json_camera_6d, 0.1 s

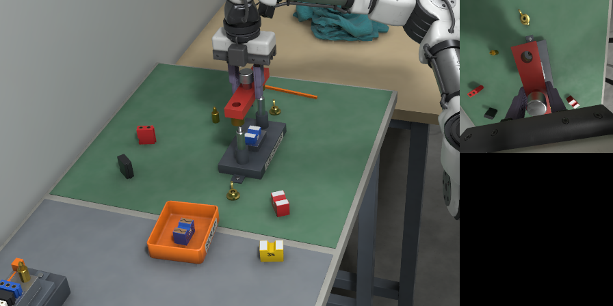R 34 -123 1481, 8 81 59, 93 14 -33, 36. Base. Camera 932, -8 -80 -59
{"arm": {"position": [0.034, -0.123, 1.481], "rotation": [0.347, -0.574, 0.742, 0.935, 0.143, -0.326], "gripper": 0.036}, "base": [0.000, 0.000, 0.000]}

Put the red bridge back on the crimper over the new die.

{"arm": {"position": [0.035, -0.119, 1.483], "rotation": [0.347, -0.574, 0.742, 0.934, 0.144, -0.326], "gripper": 0.026}, "base": [0.000, 0.000, 0.000]}
